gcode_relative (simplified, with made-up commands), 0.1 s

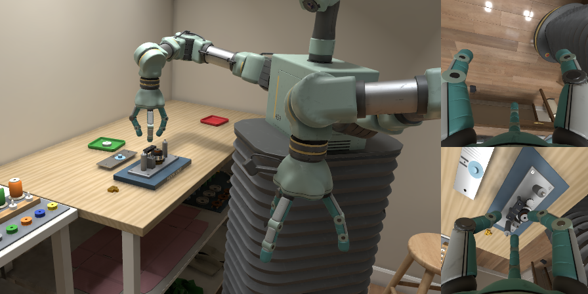R 440 -261 132, 1 0 -100, -82 57 0, 52, tips 0 -34 147, 29 17 147, -30 17 147. L 280 428 176, 0 0 -100, 0 -100 0, 142, tips 0 82 147, 71 -41 147, -71 -41 147. Base. Camera 599 954 555, -29 -89 -35, -96 29 6

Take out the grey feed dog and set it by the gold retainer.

T1 G91 G1 X0.3 Y0.0 Z-8.1 A0.0 B-0.1 C-1.3 S52.1
T2 G91 G1 X0.3 Y0.2 Z-0.2
